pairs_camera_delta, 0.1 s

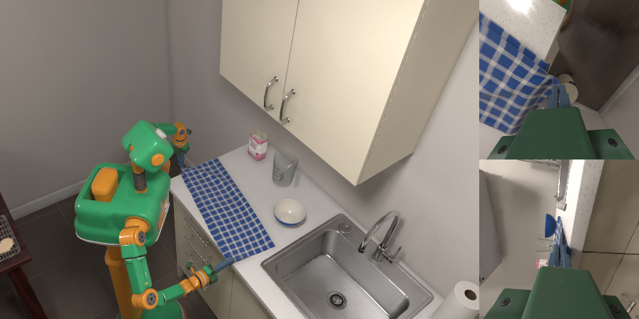R -37 425 1829, 76 -34 55, -13 76 64, 1. L -298 19 2229, -5 72 69, -94 -28 22, 2. Camera 1597, 7 -72 -69

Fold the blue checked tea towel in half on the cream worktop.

R: position x=+0 y=+0 z=+0 grip=-1 | L: position x=+1 y=+0 z=+0 rotation rx=+0.0 ry=+0.0 rz=+0.1 grip=-2
